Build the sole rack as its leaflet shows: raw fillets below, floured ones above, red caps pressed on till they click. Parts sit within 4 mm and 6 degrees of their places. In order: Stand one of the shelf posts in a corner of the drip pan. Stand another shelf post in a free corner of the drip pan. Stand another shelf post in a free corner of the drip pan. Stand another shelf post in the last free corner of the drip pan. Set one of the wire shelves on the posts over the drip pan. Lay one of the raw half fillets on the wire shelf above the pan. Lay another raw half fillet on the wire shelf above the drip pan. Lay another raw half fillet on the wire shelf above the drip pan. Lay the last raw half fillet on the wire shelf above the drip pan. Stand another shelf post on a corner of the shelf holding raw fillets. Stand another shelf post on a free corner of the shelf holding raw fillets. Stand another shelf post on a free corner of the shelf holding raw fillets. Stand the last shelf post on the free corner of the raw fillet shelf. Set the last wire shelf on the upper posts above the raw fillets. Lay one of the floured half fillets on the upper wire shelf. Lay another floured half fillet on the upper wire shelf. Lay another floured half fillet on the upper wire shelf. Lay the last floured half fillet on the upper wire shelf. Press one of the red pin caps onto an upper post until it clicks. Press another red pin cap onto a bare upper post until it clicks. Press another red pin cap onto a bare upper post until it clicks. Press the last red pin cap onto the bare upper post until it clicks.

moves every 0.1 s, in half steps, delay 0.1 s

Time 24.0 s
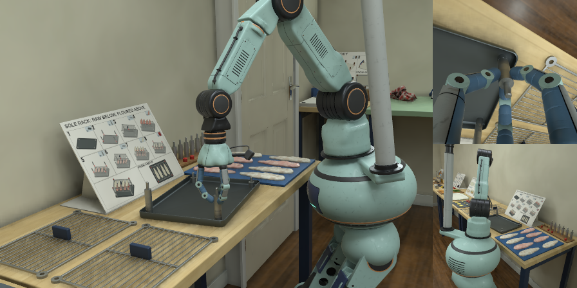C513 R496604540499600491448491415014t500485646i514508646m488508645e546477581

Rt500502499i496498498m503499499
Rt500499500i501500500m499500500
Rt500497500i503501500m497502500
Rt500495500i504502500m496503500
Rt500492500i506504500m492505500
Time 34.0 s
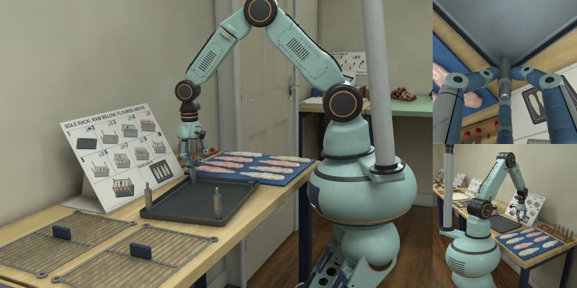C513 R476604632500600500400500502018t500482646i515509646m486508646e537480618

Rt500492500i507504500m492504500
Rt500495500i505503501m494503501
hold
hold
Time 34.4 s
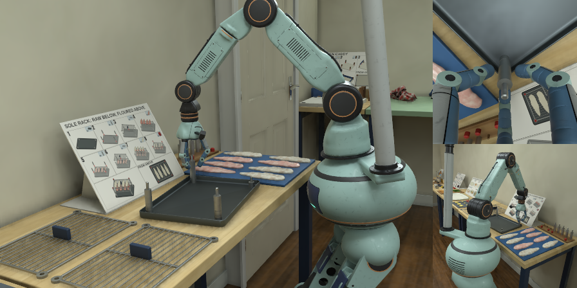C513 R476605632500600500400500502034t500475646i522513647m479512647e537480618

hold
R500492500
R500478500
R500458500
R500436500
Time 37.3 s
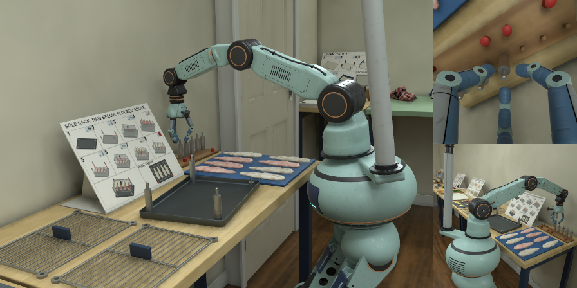C513 R460601709500600500400500502034t500475646i522513647m478512647e527514657

R500536500t500503500i497498500m503499500
R500520500t500506498i492496497m507496497
Rt500499500i500501500m499500500
R500500500t500499501i501501501m499500501
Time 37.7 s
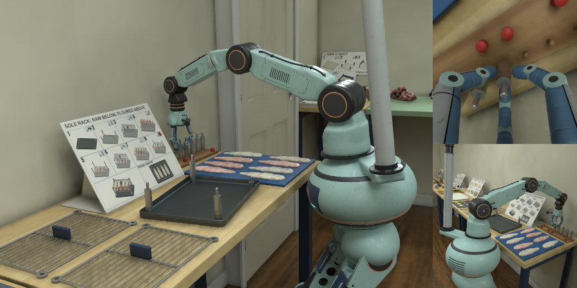C513 R460608709500600500400500502023t500480645i517510645m484510645e526518658

Rt500503502i499499502m502499502
Rt500502500i500499500m500500501
Rt500507497i491495496m508495496
Rt500506500i495497500m505497500
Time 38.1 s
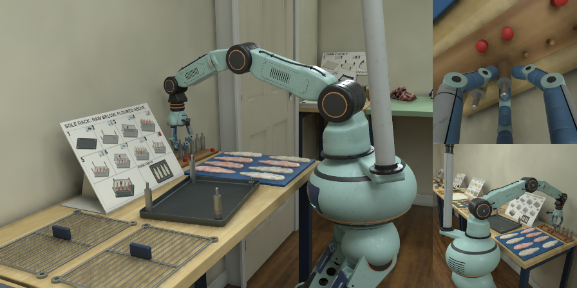C513 R460608709500600500400500502022t500481647i517509646m484509647e526518658

Rt500503501i497499501m503498501
Rt500501499i498499499m502499499
Rt500507495i489494493m511494493
Rt500513492i483490488m518490488
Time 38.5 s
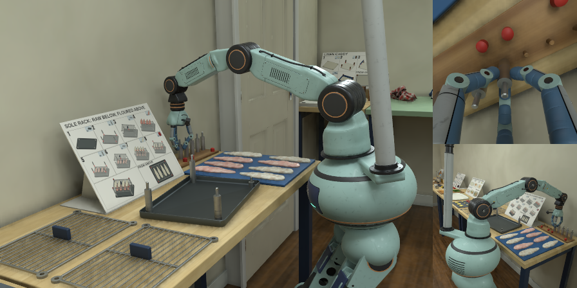C513 R460607709500600500400500502017t500483646i514508646m486508646e526517658

Ri483490489
Ri484491490m516491490
hold
hold
R500472500
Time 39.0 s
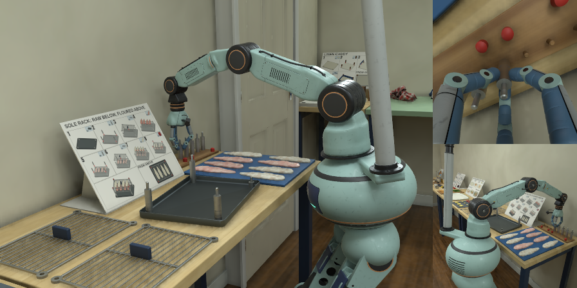C513 R460608709500600500400500502014t500484645i513507645m487507645e526518658

R505448491
R528452457
R555470419
R569480395
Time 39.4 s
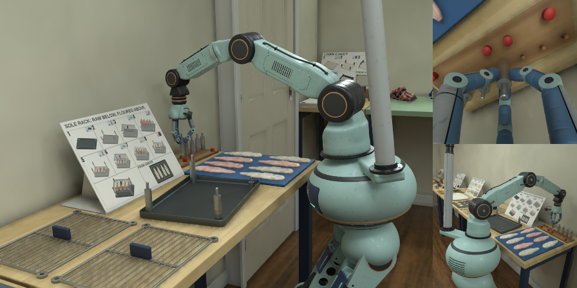C513 R464600703500600500400500502014t500484645i513507645m487507645e528509655

R573486391
R571492393
R571492393
R571494393
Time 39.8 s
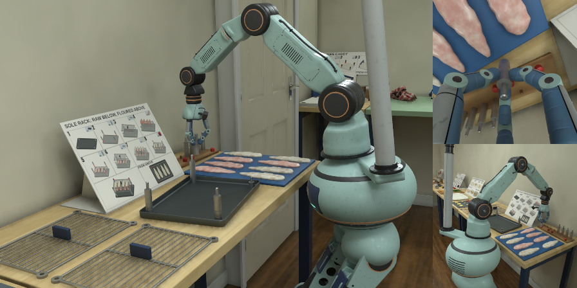C513 R479597679499600501400499502014t500484645i513507645m487507645e538486640

R571494393
R571494393
R571494393
R571496393
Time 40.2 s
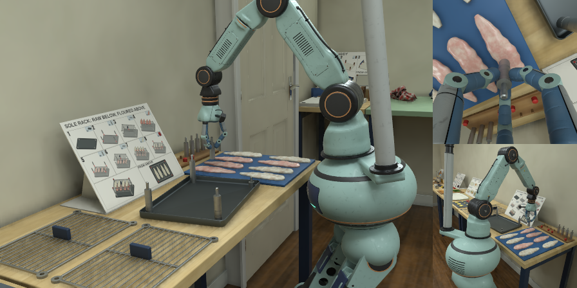C513 R495595656499600501400499502014t500484645i513507645m487507645e549473627

R571496393
R569496395
R569496395
R569496395
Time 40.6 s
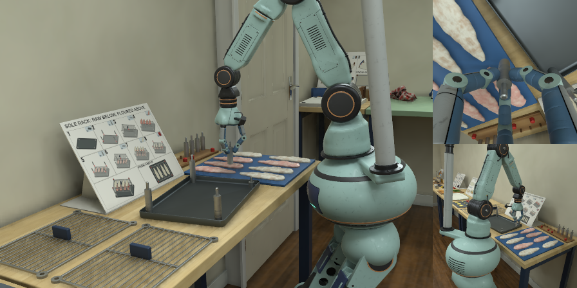C513 R510594633499600501400499502014t500484645i513507645m487507645e562465616

R564498402
R548498427
R530498453
R514498477i485490490m515490490
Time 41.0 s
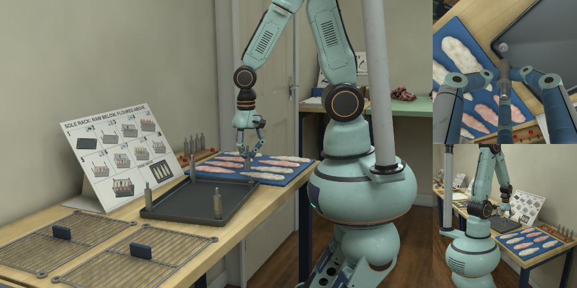C513 R523594615499600501400499502014t500484645i513507645m487507645e574460609

hold
hold
hold
R500516498500500498500
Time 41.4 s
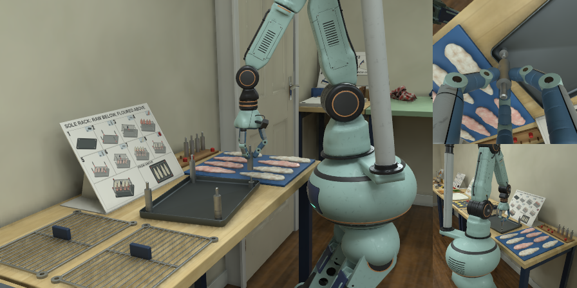C513 R524593613500600500400500502014t500484645i513507645m487507645e576460608

R500530496502500496500
R500530498
R500520500
R502518500
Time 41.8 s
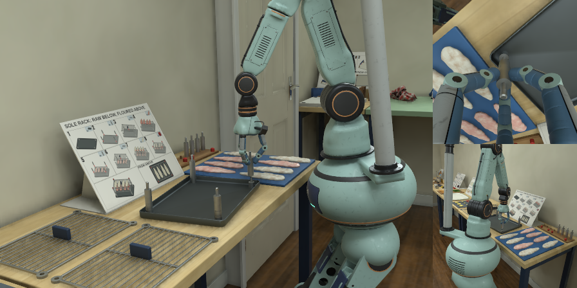C513 R524599612502600501400502502014t500484645i513507645m488507645e570461609

R502518500
R498522500
R498522500
R500514500
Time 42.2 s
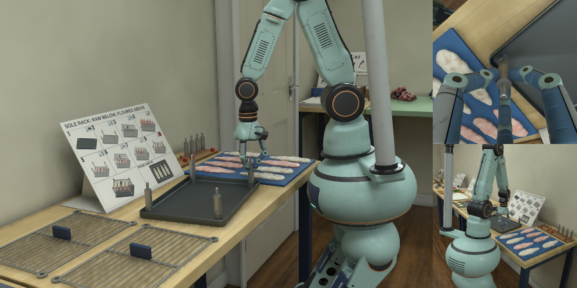C513 R524603612502600501400502502014t500484645i513507645m487507645e565463609

hold
hold
hold
Rt500507497i492495496m507495496
Rt500500501i499500500m501500500
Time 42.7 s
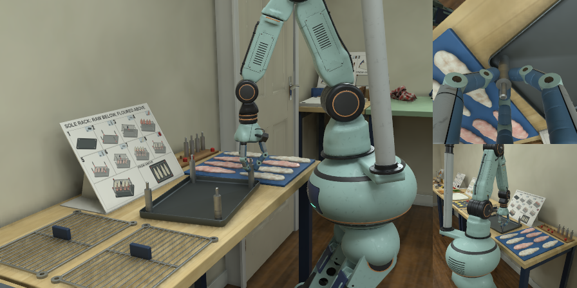C513 R524604612501600500400501502014t500483645i513506645m488507645e563464609

Rt500498500i502501500m498501500
Rt500496500i504502500m497502500
Rt500494499i506504500m494504500
Rt500493500i506504501m493504501
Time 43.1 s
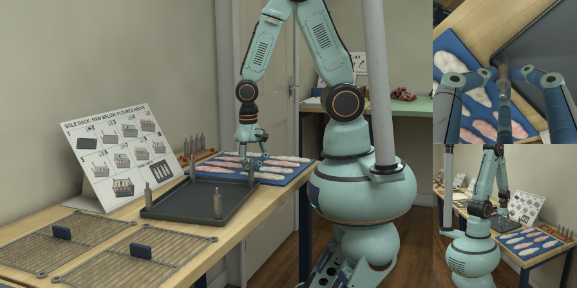C513 R524604612501600500400501502020t500480646i515508645m485508645e563464609

Rt500496500
Rt500499501i503502501m497502501
hold
Ri501501501
R500492500
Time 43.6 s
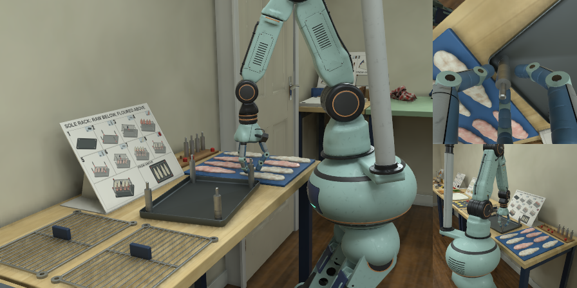C513 R524604612501600500400501502033t500475646i521512646m479512646e563464609

R500476500
R500456500
R500438500498500502500
R500438500
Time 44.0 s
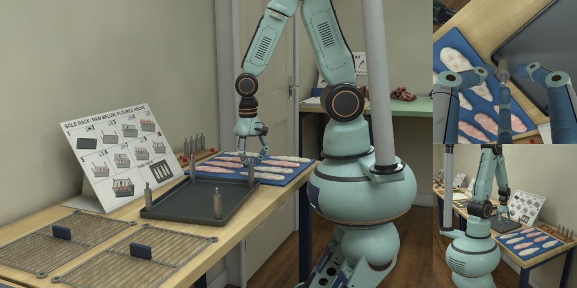C513 R524597612501600500400501502033t500475647i522512647m479512646e569462609

R502452500
R500472500500500500500
R498488500
hold
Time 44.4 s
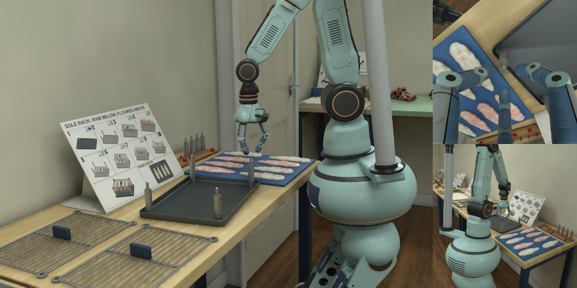C513 R524588612500600500400500502033t500475647i522512647m479512646e581459608

hold
Rt500499500m499501501
Rt500491503i507504503m492505503
Rt500474505i523514505m477514505
Rt500455503i539523503m461522503
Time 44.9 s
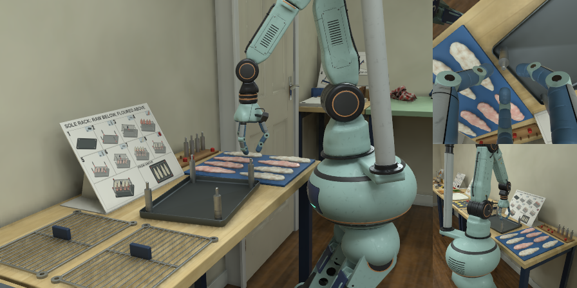C513 R524588612500600500400500502042t500471648i525514648m475515648e581459608

Rt500456498i542524497m459524498
Rt500468495i530517495m470517495
Rt500484495
Rt500493498
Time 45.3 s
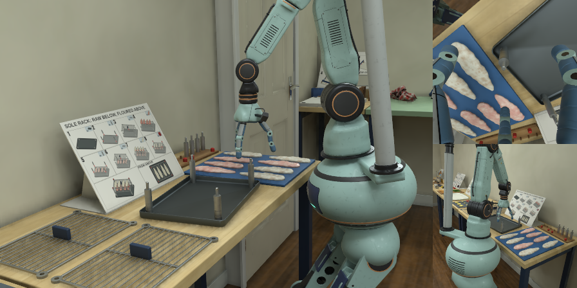C513 R524588612500600500400500502140t500422648i568539648m433539648e581459608

Ri502501499
hold
hold
B501504500
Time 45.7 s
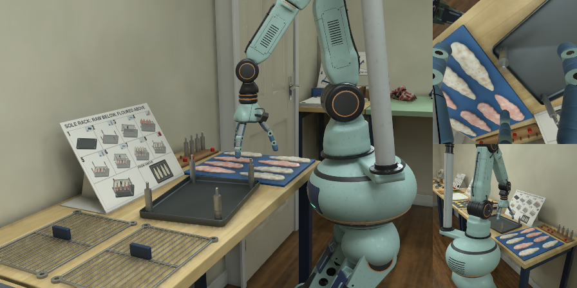C513 R524588612500600500400500502142t500418647i571541647m429541647e581459608

B503511501
B505519502
B507526503
B508530504
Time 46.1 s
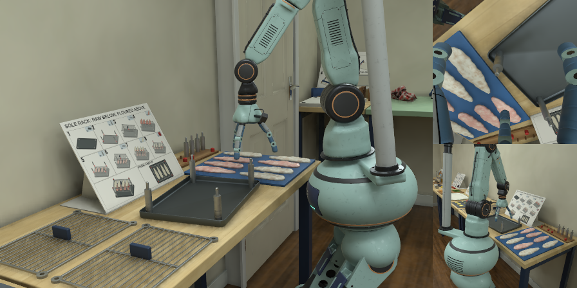C513 R522588607500600500400500502142t500418647i571541647m429541647e580459604

B508531504
B508531504
B508529504
B507526503
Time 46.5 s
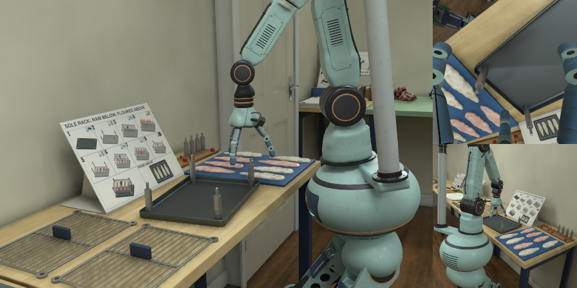C513 R519588592500600500400500500142t500418647i571541647m429541647e576459590

B506520502
B504512502
hold
hold
